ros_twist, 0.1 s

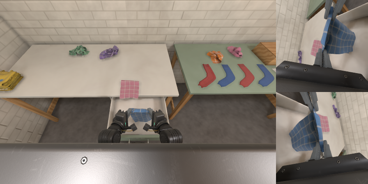R 358 -69 944, 79 35 -50, 53 0 85, 11. L 358 51 944, 79 -34 -50, -53 0 -85, 4. Base. Head 0 57. Camera 120 1 1528, 54 0 -84, 0 -100 0

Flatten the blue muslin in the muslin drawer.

right_twist: {linear: {x: -0.038, y: 0.004, z: 0.049}, angular: {x: 0.03, y: -0.05, z: 0.06}}
right_gripper: {position: 0.007}
left_twist: {linear: {x: -0.041, y: 0.002, z: 0.054}, angular: {x: 0.00, y: 0.00, z: 0.00}}
left_gripper: {position: 0.006}
cmd_vel: {linear: {x: 0.000, y: 0.000}, angular: {z: 0.00}}
head: {pan: 0.00, tilt: 0.00}
